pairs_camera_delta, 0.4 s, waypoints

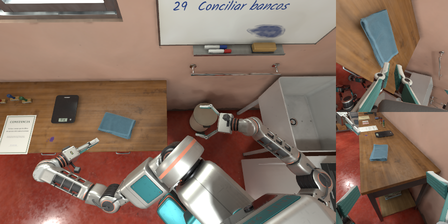R 169 48 899, -85 -8 53, 18 -97 15, 144. L -429 176 947, 52 -36 78, 56 -54 -63, 14. Camera 1942, 0 -31 -95

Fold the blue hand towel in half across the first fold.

R: position x=+0 y=+0 z=+0 grip=+1 | L: position x=-7 y=-4 z=-14 rotation rx=+0.9 ry=-0.9 rz=-0.9
